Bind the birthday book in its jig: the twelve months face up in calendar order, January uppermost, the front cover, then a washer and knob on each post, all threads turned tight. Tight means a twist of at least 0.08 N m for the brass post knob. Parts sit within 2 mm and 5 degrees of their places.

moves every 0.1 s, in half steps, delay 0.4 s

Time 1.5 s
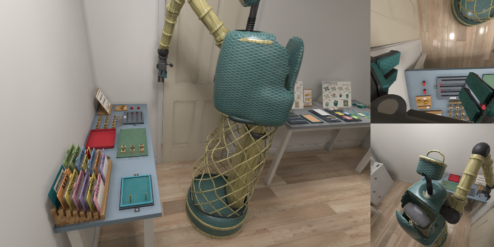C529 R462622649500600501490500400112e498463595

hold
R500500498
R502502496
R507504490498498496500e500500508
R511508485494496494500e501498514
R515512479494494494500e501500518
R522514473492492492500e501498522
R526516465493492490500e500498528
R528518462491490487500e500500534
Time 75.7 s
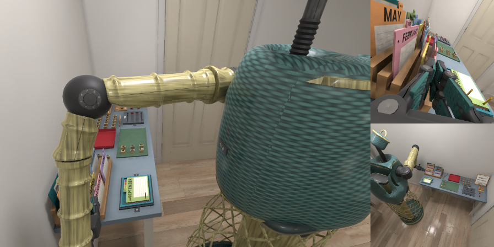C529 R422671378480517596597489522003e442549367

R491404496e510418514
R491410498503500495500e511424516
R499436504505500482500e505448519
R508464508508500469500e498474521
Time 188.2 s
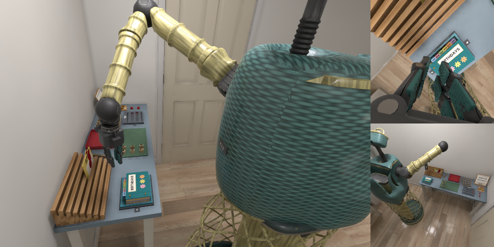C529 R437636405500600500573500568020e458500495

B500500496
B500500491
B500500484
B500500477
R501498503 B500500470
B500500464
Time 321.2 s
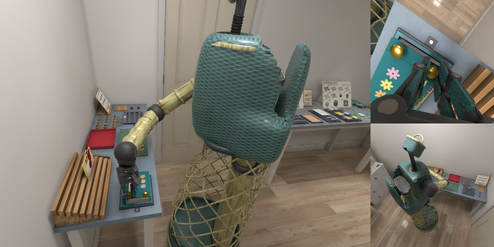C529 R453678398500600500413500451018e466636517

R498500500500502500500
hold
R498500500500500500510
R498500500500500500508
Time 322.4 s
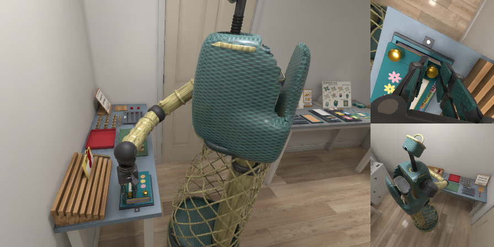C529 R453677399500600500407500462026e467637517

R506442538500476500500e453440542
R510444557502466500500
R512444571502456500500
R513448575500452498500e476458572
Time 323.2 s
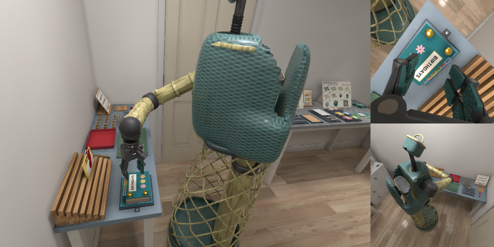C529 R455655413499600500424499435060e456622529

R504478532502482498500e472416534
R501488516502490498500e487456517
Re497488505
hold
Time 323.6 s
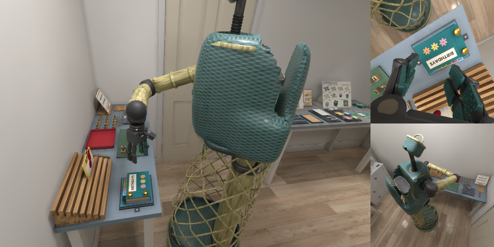C529 R458645428499600500448499415060e449606545

hold
R502500498
hold
hold
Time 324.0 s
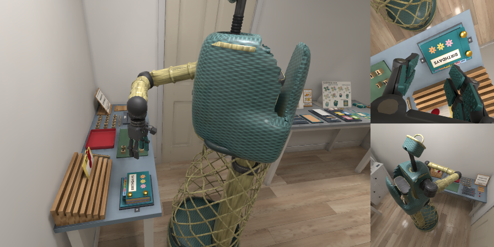C529 R458643431500600500454500411060e446595550

hold
hold
hold
hold
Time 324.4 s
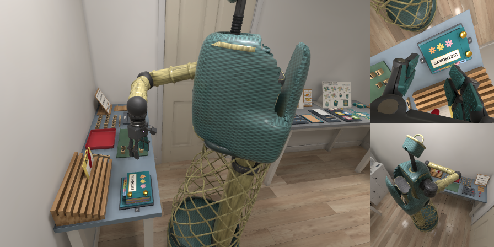C529 R458643430500600500453500412060e446595550

hold
hold
hold
hold
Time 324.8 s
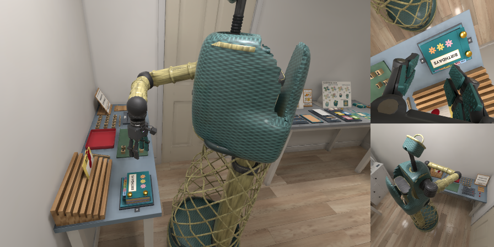C529 R458643430500600500453500412060e446595550

hold
hold
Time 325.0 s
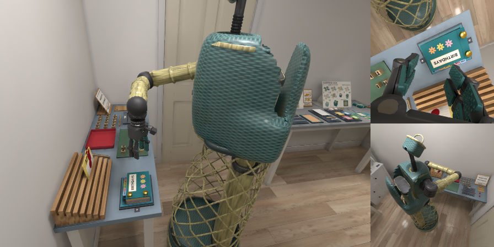C529 R458643430500600500453500412060e446595550

hold
hold
R500500500
done
